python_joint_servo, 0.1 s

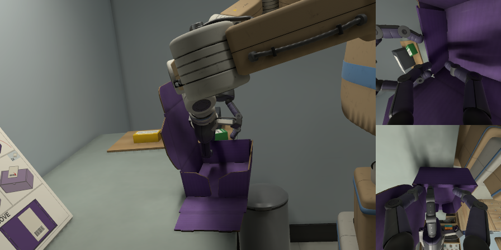R joints 107 20 -120 91 -40 23 -17, 421 -81 83, -5 42 -91, -100 -10 0, 62, tips 0 -41 146, 0 38 146. L joints 79 17 -92 87 -39 -2 67, 437 -52 64, 14 -69 -71, 0 71 -70, 27, tips 0 22 146, 0 -22 146. Torso joints 443. Base. Camera 175 809 344, 34 -91 -24, -94 -32 -11
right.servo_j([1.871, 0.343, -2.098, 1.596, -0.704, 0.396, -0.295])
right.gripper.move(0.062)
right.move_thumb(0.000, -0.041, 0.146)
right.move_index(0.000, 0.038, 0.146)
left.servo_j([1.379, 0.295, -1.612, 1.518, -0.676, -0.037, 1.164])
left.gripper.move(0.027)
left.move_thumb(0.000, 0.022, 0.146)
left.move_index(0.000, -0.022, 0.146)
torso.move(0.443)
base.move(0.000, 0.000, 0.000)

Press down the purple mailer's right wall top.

right.servo_j([1.855, 0.336, -2.119, 1.597, -0.682, 0.371, -0.297])
right.gripper.move(0.071)
right.move_thumb(0.000, -0.043, 0.147)
right.move_index(0.000, 0.045, 0.148)
left.servo_j([1.376, 0.271, -1.633, 1.489, -0.699, -0.046, 1.164])
left.gripper.move(0.012)
left.move_index(0.000, 0.013, 0.132)
